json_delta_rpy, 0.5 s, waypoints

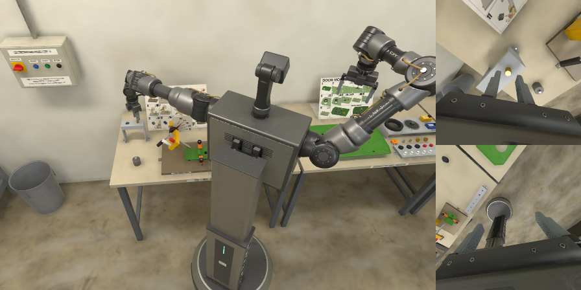R 409 -285 652, 0 0 -100, 0 -100 0, 110. L 223 838 198, 0 0 -100, -42 -91 0, 32. Base. Camera -748 -230 1341, 63 32 -71, 47 -88 3

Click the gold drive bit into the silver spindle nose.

{"right": {"position": {"x": 0.6, "y": -0.1, "z": -0.3}}, "left": {"position": {"x": 0.7, "y": 0.6, "z": -29.3}}}
